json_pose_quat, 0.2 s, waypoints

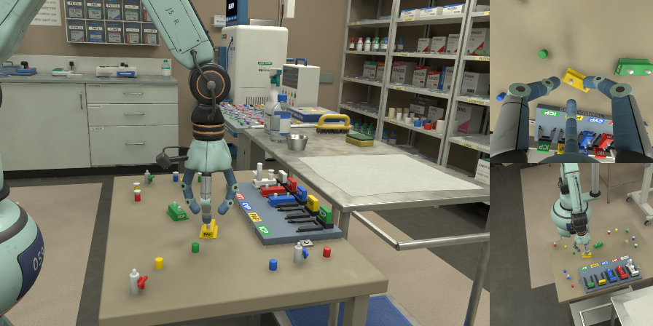R 399 -22 56, 1 1 -100, 27 96 1, 42, tips 0 -29 146, 25 15 146, -25 15 146. Base. Camera 262 -757 374, 26 92 -28, 96 -26 4
{"arm": {"position": [0.399, -0.022, 0.056], "rotation": [0.004, 0.135, 0.991, 0.006], "gripper": 0.042, "thumb": [0.000, -0.029, 0.146], "index": [0.025, 0.015, 0.146], "middle": [-0.025, 0.015, 0.146]}, "base": [0.000, 0.000, 0.000]}

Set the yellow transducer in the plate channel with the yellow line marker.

{"arm": {"position": [0.399, -0.022, 0.055], "rotation": [0.002, 0.134, 0.991, 0.005]}}
